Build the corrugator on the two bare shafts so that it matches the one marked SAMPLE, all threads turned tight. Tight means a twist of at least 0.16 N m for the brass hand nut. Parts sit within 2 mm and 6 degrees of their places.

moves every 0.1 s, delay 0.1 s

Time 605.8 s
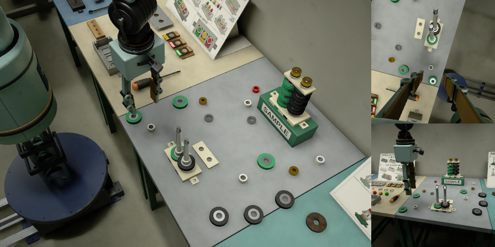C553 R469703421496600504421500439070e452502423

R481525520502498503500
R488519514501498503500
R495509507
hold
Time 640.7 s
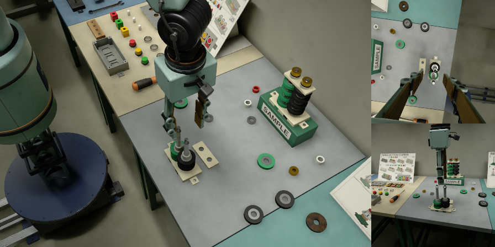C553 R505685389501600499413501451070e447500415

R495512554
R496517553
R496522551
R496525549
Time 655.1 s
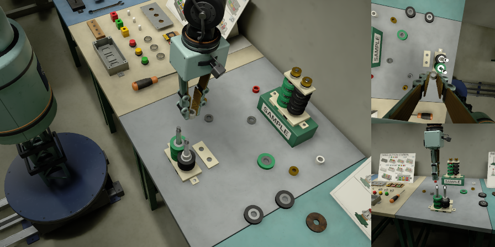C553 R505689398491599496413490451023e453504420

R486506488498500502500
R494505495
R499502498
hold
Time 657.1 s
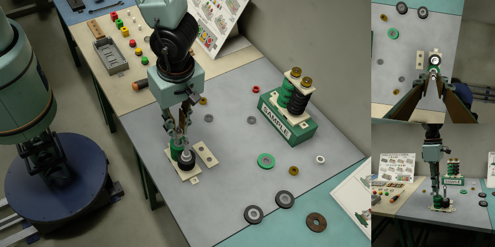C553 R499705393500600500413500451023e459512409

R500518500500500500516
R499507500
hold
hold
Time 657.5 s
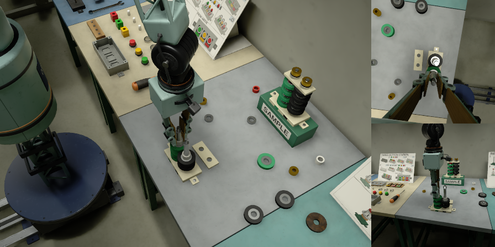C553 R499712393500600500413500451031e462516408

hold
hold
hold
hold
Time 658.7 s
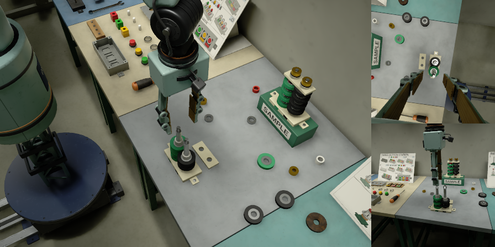C553 R503685389501600500413501451070e446500413

R539495465
R542507463
R541515463
R540521464
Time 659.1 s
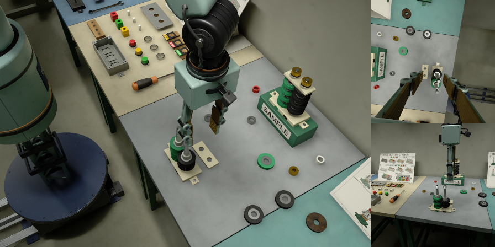C553 R519685374499600501413499451071e453509405

R538525466
R537528466
R536531467
R535533469
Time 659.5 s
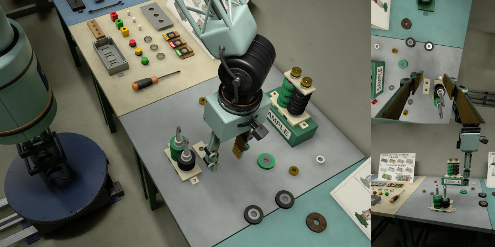C553 R534696361498600502413499451071e465524396

R534536470
R532538471
R530541472
R527543475
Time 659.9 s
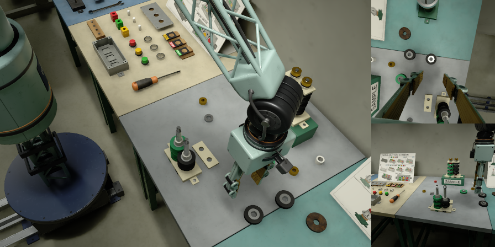C553 R547710349498600502413499451071e475543387

R522542481
R516538487
R509528493
R504519497
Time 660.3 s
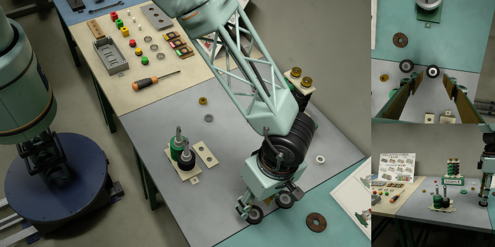C553 R554725343498600502413499451071e481558382

R501509499
hold
hold
hold
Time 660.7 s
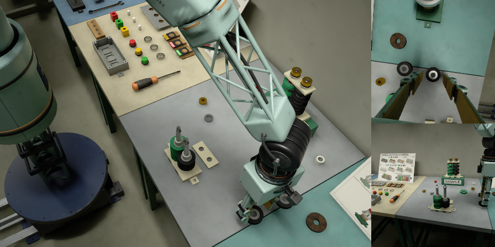C553 R554727342500600500413500451071e482559382

R501507499
R501513498
R501517498
R500514499
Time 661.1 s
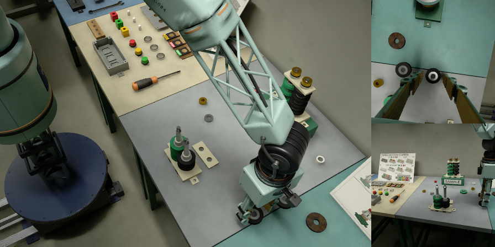C553 R554732342500600500413500451071e483562381

R500508500
hold
hold
R500500500500500500476
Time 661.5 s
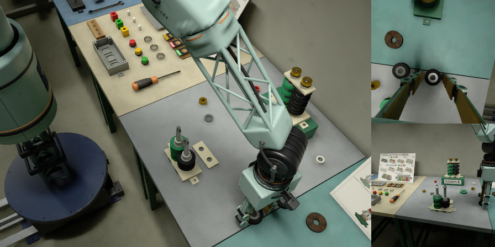C553 R554734342500600500413500451071e483563381

hold
hold
hold
hold
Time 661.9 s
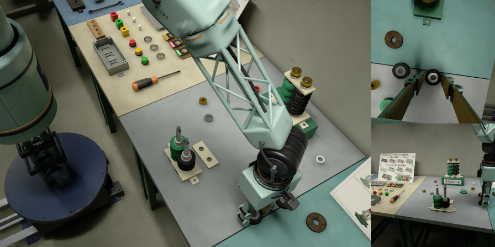C553 R554734342500600500413500451054e483564381

hold
R500500500500500500491
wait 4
R500491500
R498481502
R490467508499500500500
R481461516499500502500
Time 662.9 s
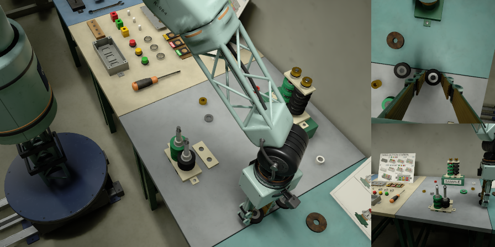C553 R554729342500600500413500451054e481557383

R474457521499500503500
R471458524499500505500
R469462526
R468464527500500505500
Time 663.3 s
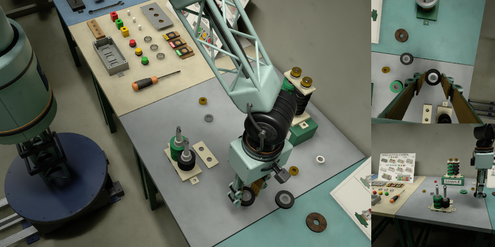C553 R543712351499600497413498451054e473537391

R466466528500500505500
R465467529500500506500
R464469530500500506500
R463471530500500506500
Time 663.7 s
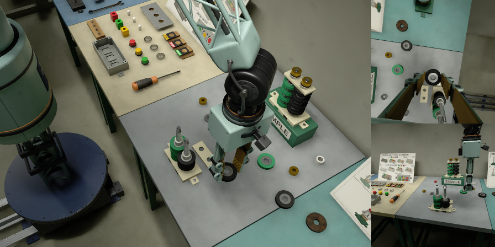C553 R530698363496600495413494451054e464521401

R462476531500500505500
R461480532500500505500
R464489530500501505500
R470498525500501505500
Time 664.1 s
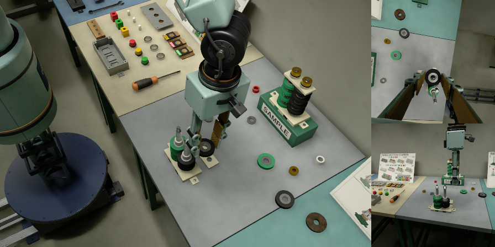C553 R514688376492600493413490451054e455509410

R479505517
R488507510
R495506504
R499503501
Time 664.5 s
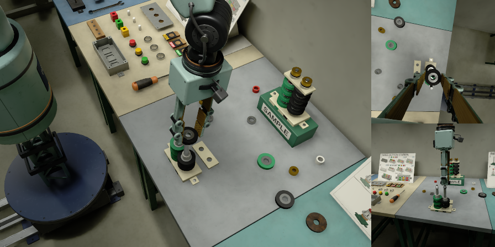C553 R506690382489599493413487452054e455508412

hold
hold
R500508499
R501515499
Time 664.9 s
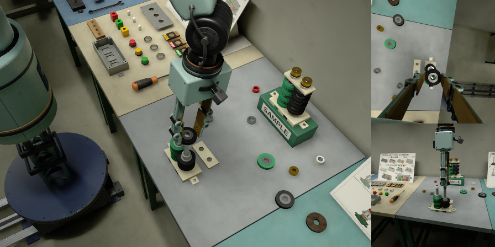C553 R506690382488599494413487452054e456509412

R501516499
R500511500
R500506500
R500505499
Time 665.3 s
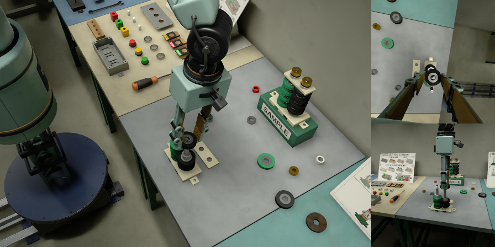C553 R506696382488599494413487452054e459512410

R498502499
R497501498500500499500
R497502499502500497500
R498503499503500494500
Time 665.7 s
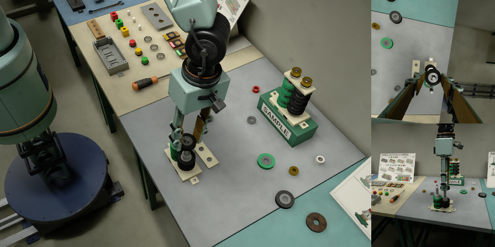C553 R506697382490599494413488452054e458512409

R498509499504500493500
R499515499504500493500
R499525499503500495500
R500529499
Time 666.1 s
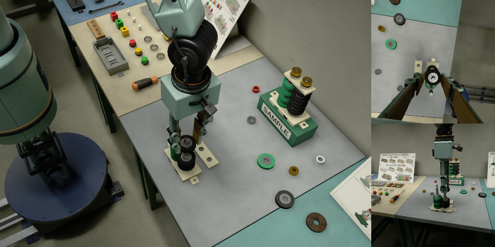C553 R505702381499600499413498451054e458513404

R500525500
R500517500500500500515
hold
R500502500
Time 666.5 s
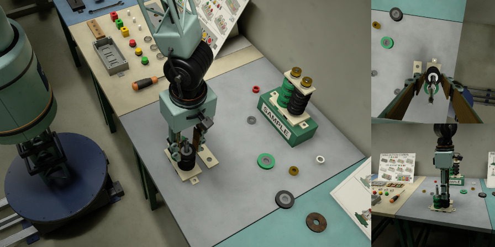C553 R505711381499600500413500451054e462519401

hold
hold
hold
hold
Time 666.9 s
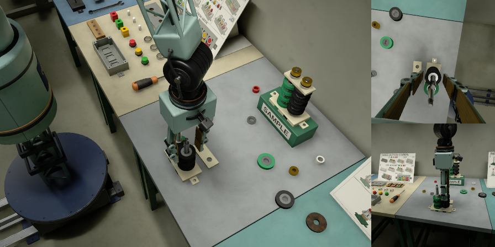C553 R505711381500600500413500451069e462518402

hold
R500491500
R500479500500500500471
R499462500
R500453500
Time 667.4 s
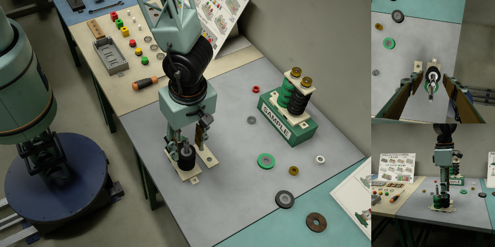C553 R505703381500600500413500451062e457513404

R502454500
R508464501
R524481502
R540495503
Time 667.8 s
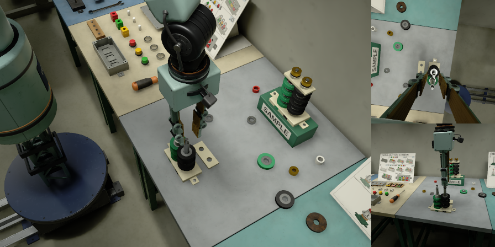C553 R509687382501600500413500452040e450504409

R551506503
R556509503
R558511504
R559513504
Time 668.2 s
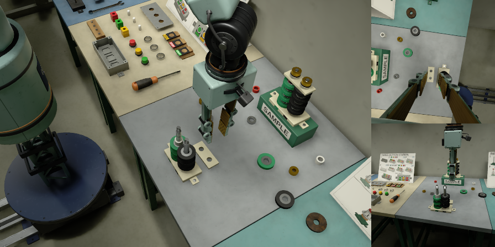C553 R531690383498600500413498452040e462515410

R558514504
R558514503
R557516503
R557518504
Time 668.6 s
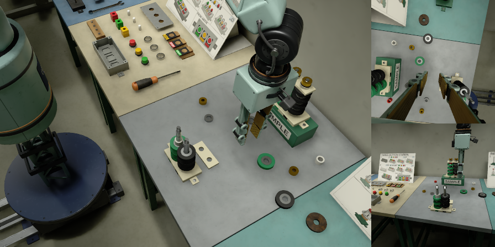C553 R554695384497600501413498451040e476530411

R557519504
R557519503
R557521503
R556522504
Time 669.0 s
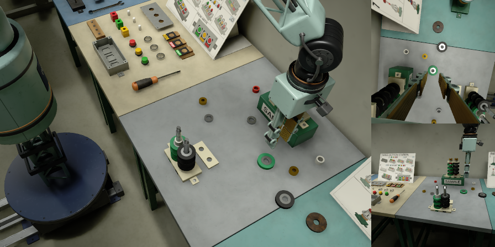C553 R577703386497600501413498451040e489548413

R555525504
R554526504
R552529503
R548531502
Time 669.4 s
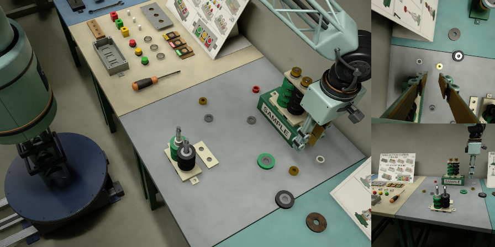C553 R599712387497600501413497451040e501573414

R540534502
R532535502
R520529501
R511521500
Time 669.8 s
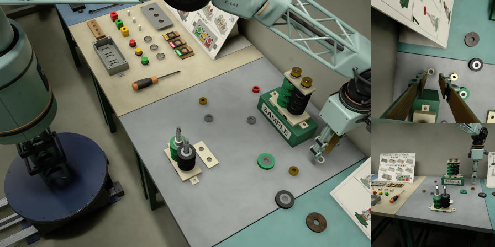C553 R612725388497600501413498452040e507597414

R504510500
hold
hold
hold
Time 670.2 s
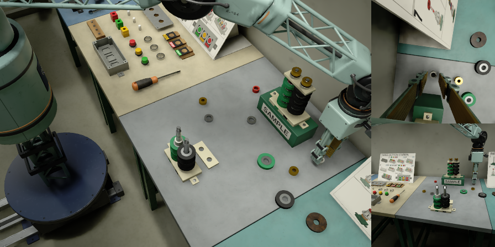C553 R613727388499600500413499451040e508598414

R501507498
R502513497
R501517498
R500515500
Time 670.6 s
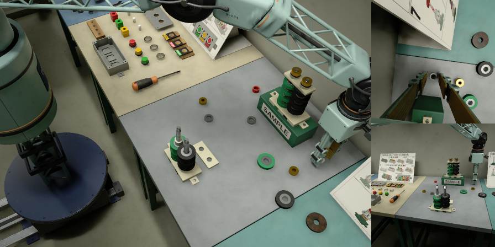C553 R613732387499600500413499451040e508602414

R500508500
hold
hold
R501499500500500499476
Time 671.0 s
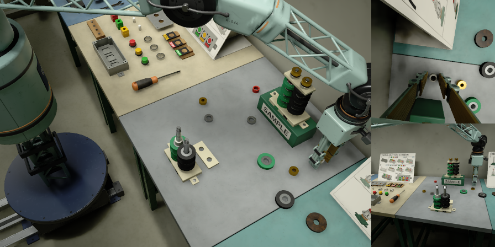C553 R613734387500600500413500451040e508603414

hold
hold
hold
hold
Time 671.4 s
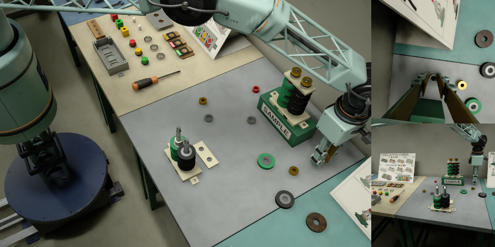C553 R613734387500600500413500451025e508602414

hold
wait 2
R498492500
R494482500
R481472499499500501500
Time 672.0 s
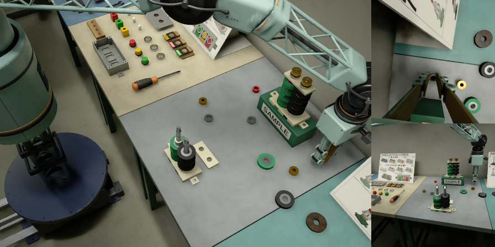C553 R612731387501600500413501451025e507598414

R468469498
R458468498499500503500
R453468498
R450472497500500505500
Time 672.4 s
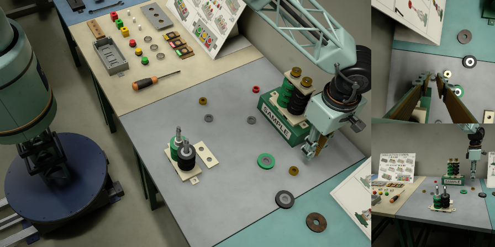C553 R597718387501600498413500451025e500570414

R449474496500500505500
R449475496500500505500
R448477497500500505500
R448478497499500505500
